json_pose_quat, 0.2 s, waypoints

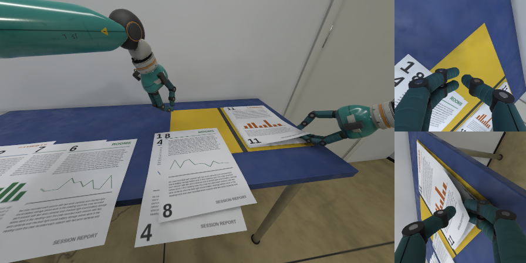R 560 -361 788, 60 44 -67, -54 -40 -74, 13, tips 0 -15 145, 12 14 147, -12 14 146. L 645 100 844, 35 -23 -91, 77 -47 43, 3, tips 0 11 145, 12 -10 147, -12 -9 147. Base. Head 0 35. Camera 196 0 1040, 82 0 -57, 0 -100 0
{"right": {"position": [0.560, -0.361, 0.788], "rotation": [0.361, -0.817, 0.409, -0.185], "gripper": 0.013, "thumb": [0.000, -0.015, 0.145], "index": [0.012, 0.014, 0.147], "middle": [-0.012, 0.014, 0.146]}, "left": {"position": [0.645, 0.100, 0.844], "rotation": [0.193, 0.853, 0.475, 0.100], "gripper": 0.003, "thumb": [0.000, 0.011, 0.145], "index": [0.012, -0.010, 0.147], "middle": [-0.012, -0.009, 0.147]}, "base": [0.000, 0.000, 0.000], "head": [0.000, 0.611]}

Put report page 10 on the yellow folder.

{"right": {"position": [0.552, -0.368, 0.789], "rotation": [0.361, -0.817, 0.409, -0.187], "gripper": 0.014, "index": [0.012, 0.015, 0.146]}}
